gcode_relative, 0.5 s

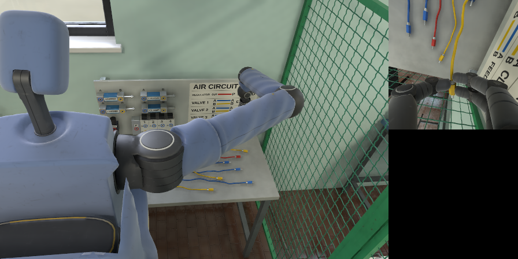R 797 -746 166, 5 -21 -98, 98 20 1, 4, tips 0 -16 158, 15 7 161, -15 14 161. Base. Camera -428 -253 1289, 73 -11 -68, -11 -99 5

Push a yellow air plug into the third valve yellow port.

G91 G1 X-22.3 Y3.6 Z95.9 A-5.2 B-1.1 C19.4 S0.0
M100 (thumb) 0.0 2.8 -1.3
M100 (index) 0.0 -2.0 -0.7
M100 (middle) 0.0 -2.4 -1.8
